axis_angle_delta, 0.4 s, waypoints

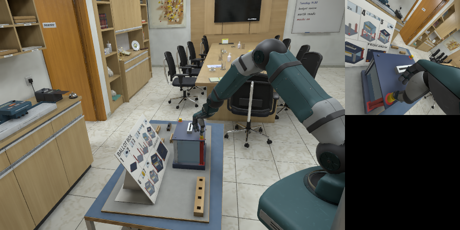R 704 19 231, 0 0 -100, 100 0 0, 29, tips 15 25 124, 21 70 126, 4 70 125. Base. Camera -196 587 807, 83 -39 -41, -44 -90 -4

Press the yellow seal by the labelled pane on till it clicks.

position: -0.1 -0.1 0.4; rotation: -0.34 -0.93 0.13 0.4; gripper: 3.4; thumb: 0.1 -0.5 0.2; index: 0.0 0.1 0.0; middle: 0.0 0.0 0.0
base: 0.0 0.0 0.0
